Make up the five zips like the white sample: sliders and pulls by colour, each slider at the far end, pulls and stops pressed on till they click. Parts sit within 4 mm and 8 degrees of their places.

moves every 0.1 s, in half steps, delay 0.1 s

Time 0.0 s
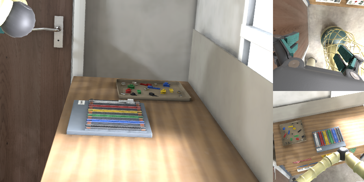C515 R354577728499600499482499402112e405547623

hold
R505498492e511486491
R514498479e530462475
R529496459502500500500e542448454
R543494440e552434431
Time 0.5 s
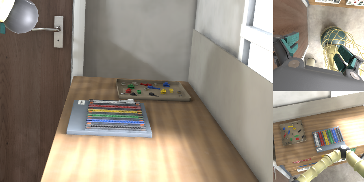C515 R358577724500600500482500402112e411540618

R555490419500504500500e548446410
R568490402500506500500e536472386
R575490393500510500500e525488371
R577488391498512500500e517490370
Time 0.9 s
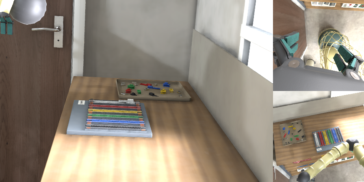C515 R371575704500600501478501403112e419532594

R577488389498514500500e511486367
R577490391498514500500e503486367
R577490391498514500500e497482366
R577490391498514500500e489480368
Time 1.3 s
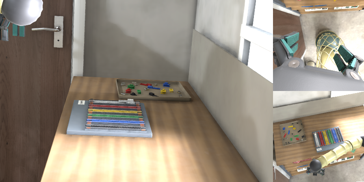C515 R388572680500600501468501405112e420529565

R577490391498514500500e483476371
R575490391498512500500e475478376
R575490391498512500500e470476378
R577488391498514500500e464474383
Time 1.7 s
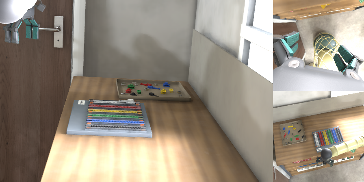C515 R404570657500600500459500409112e415524537

R577488391498514500500e460472389
R575490393500514500500e455474397
R575488393500514500500e452478404
R575488393498514500500e452476412
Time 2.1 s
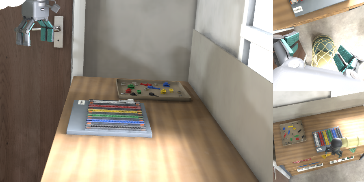C515 R421568633500600501449500414112e405519514

R575490391498514498500e453472422
R577488393498512498500e453470426
R577488393500512500500e452478434
R575488393500514500500e455478442
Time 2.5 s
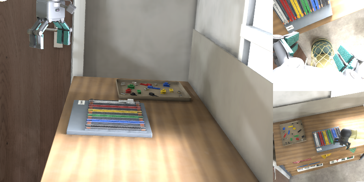C515 R438565610500600501441500419112e394514498

R575490391498514498500e457478447
R575488391498514498500e462482457
R575488393500512500500
R573488395500510500500
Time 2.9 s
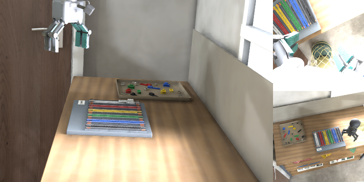C515 R456562583499600501433500426112e386509487

R566490406
R557492421498502498500e485488483
R543494442e489494489
R529496461e494498495
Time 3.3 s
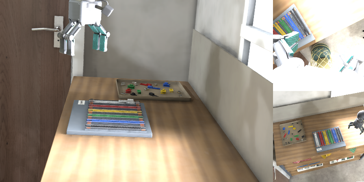C515 R467561567500600500432500427112e382506483

R516496481
R505498494
hold
R498500502
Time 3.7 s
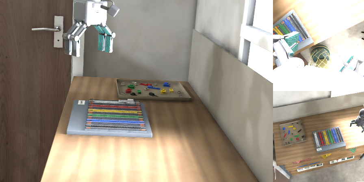C515 R469561565500600500432500427112e381506483

hold
hold
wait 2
R500498504
hold
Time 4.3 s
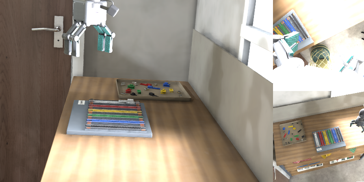C515 R468561566500600500432500427112e382506483

hold
hold
B501500503
B504500511
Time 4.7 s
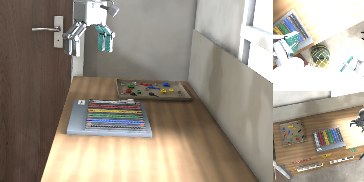C515 R469560567500600500432500426112e382506483

B508500523
R504502504 B511500534
B515501544
R500500504 B518501553
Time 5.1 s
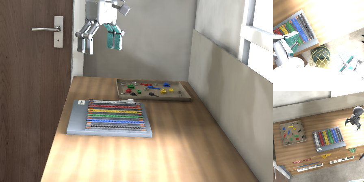C515 R482561587500600500441500419112e402506492

R501500506 B521501561
B523501568
B525502574
B527502578
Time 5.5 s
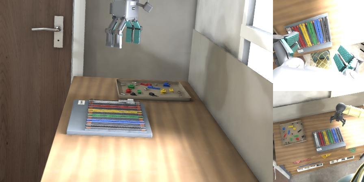C515 R497561621500600500456500410112e438506517

B527502578
B527502578
R498498502 B527502577
B525502573
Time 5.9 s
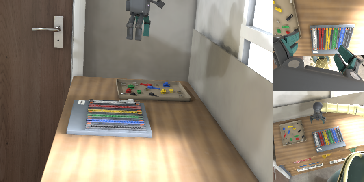C515 R507561675500600500481500402112e475506554

B523502568
B522501562
B519501553
R498498496 B515501545
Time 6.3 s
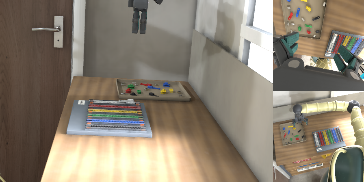C515 R506561709500600500497500400112e496506589

R498498496 B512501536
B509501524
R500498498 B504500512
R499498494
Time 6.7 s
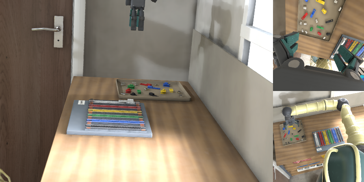C515 R504561724500600500505500400112e503506604

hold
R498498498
hold
hold
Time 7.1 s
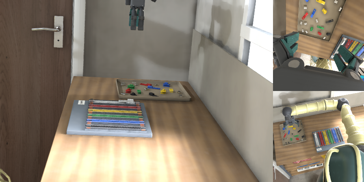C515 R504561724500600500505500400112e503506604

hold
hold
hold
hold
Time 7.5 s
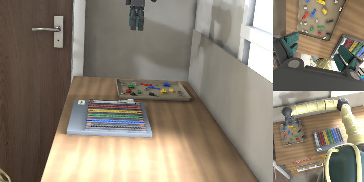C515 R504561724500600500505500400112e503506604

R498520498
R493542493500504500460
R491562487500530500460
R491570487500558500460e491540487
